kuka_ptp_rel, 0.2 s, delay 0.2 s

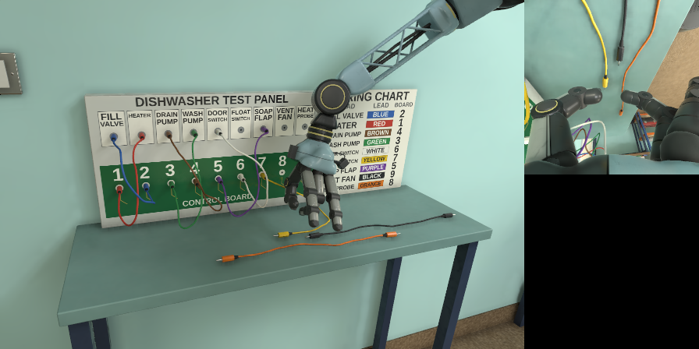R joints 48 77 55 109 -72 39 -114, 656 28 71, 0 30 -95, -93 34 11, 28, tips 0 -27 158, 30 124 157, 0 25 160, -30 125 157. Torso joints 705. Camera 118 626 450, 70 -62 -34, -66 -75 3

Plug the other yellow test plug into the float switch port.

PTP_REL {A1 -1.49, A2 0.70, A3 -0.15, A4 -1.45, A5 0.16, A6 0.03, A7 0.24}
GRIP(14.9)
SET_thumb({thumb_x 0.0, thumb_y 4.8, thumb_z -2.3})
SET_index({index_x 0.0, index_y -4.3, index_z 2.8})
SET_middle({middle_x 0.0, middle_y -10.9, middle_z -4.0})
SET_ring({ring_x 0.0, ring_y -4.2, ring_z 2.5})
